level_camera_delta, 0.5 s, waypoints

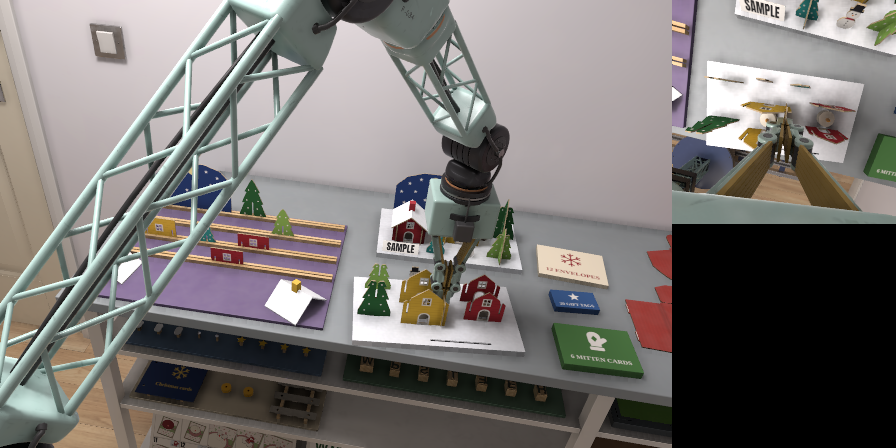R 260 779 897, 0 100 0, 100 0 -4, 1. Camera 857, 3 57 82, 100 -5 0

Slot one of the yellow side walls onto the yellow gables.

R500506500501501499511
